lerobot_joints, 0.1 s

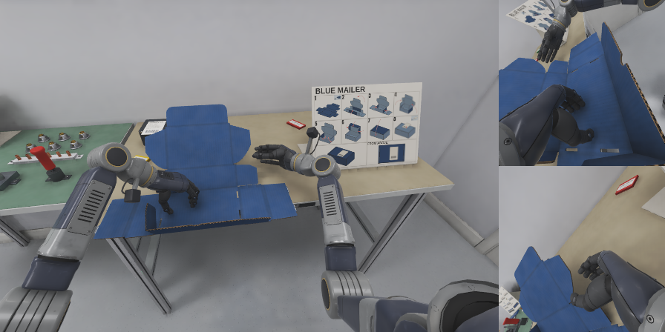R joints 21 38 -5 74 59 -59 47, 678 -201 948, 37 92 -11, 88 -39 -28, 41, tips 16 18 124, 21 75 126, 4 74 125, -12 76 122, -27 76 109. L joints 19 60 -41 69 68 -90 -47, 564 69 878, 1 0 -100, -22 98 0, 49, tips 15 -15 125, 21 -78 125, 4 -79 125, -13 -80 122, -27 -82 109. Torso joints 487. Base. Camera 115 -23 1361, 76 -20 -62, -26 -97 0
{"right_j1.pos": 21.3, "right_j2.pos": 37.6, "right_j3.pos": -4.9, "right_j4.pos": 74.4, "right_j5.pos": 59.4, "right_j6.pos": -59.1, "right_j7.pos": 46.5, "right_grip.pos": 43, "right_thumb_x.pos": 15.5, "right_thumb_y.pos": 18.4, "right_thumb_z.pos": 124.3, "right_index_x.pos": 20.9, "right_index_y.pos": 74.6, "right_index_z.pos": 125.5, "right_middle_x.pos": 4.0, "right_middle_y.pos": 74.2, "right_middle_z.pos": 125.1, "right_ring_x.pos": -12.5, "right_ring_y.pos": 75.6, "right_ring_z.pos": 122.0, "right_little_x.pos": -27.4, "right_little_y.pos": 76.0, "right_little_z.pos": 109.0, "left_j1.pos": 18.7, "left_j2.pos": 60.0, "left_j3.pos": -41.4, "left_j4.pos": 68.5, "left_j5.pos": 67.9, "left_j6.pos": -90.4, "left_j7.pos": -46.9, "left_grip.pos": 51, "left_thumb_x.pos": 14.9, "left_thumb_y.pos": -14.7, "left_thumb_z.pos": 124.6, "left_index_x.pos": 20.9, "left_index_y.pos": -78.5, "left_index_z.pos": 125.4, "left_middle_x.pos": 4.0, "left_middle_y.pos": -79.1, "left_middle_z.pos": 125.3, "left_ring_x.pos": -12.5, "left_ring_y.pos": -79.8, "left_ring_z.pos": 121.8, "left_little_x.pos": -27.4, "left_little_y.pos": -81.8, "left_little_z.pos": 109.5, "t1.pos": 487.5, "forward.pos": 0.0, "left.pos": 0.0, "turn_left.pos": 0.0}

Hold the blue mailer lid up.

{"right_j1.pos": 17.1, "right_j2.pos": 39.3, "right_j3.pos": -5.9, "right_j4.pos": 71.5, "right_j5.pos": 56.7, "right_j6.pos": -55.2, "right_j7.pos": 49.6, "right_grip.pos": 34, "right_thumb_x.pos": 14.5, "right_thumb_y.pos": 22.4, "right_thumb_z.pos": 124.3, "right_index_x.pos": 20.9, "right_index_y.pos": 68.6, "right_index_z.pos": 125.6, "right_middle_x.pos": 4.0, "right_middle_y.pos": 69.2, "right_middle_z.pos": 125.1, "right_ring_x.pos": -12.5, "right_ring_y.pos": 69.6, "right_ring_z.pos": 122.0, "right_little_x.pos": -27.4, "right_little_y.pos": 70.0, "right_little_z.pos": 109.0, "left_j1.pos": 18.6, "left_j2.pos": 59.6, "left_j3.pos": -41.9, "left_j4.pos": 68.2, "left_j5.pos": 67.2, "left_j6.pos": -90.0, "left_j7.pos": -47.0, "left_grip.pos": 54, "left_thumb_x.pos": 14.9, "left_thumb_y.pos": -14.2, "left_thumb_z.pos": 124.7, "left_index_x.pos": 20.3, "left_index_y.pos": -80.6, "left_index_z.pos": 125.8, "left_middle_x.pos": 4.1, "left_middle_y.pos": -80.7, "left_middle_z.pos": 125.7, "left_ring_x.pos": -12.5, "left_ring_y.pos": -79.9, "left_ring_z.pos": 122.0, "left_little_x.pos": -27.4, "left_little_y.pos": -81.7, "left_little_z.pos": 108.6, "t1.pos": 487.0, "forward.pos": 0.0, "left.pos": 0.0, "turn_left.pos": 0.0}
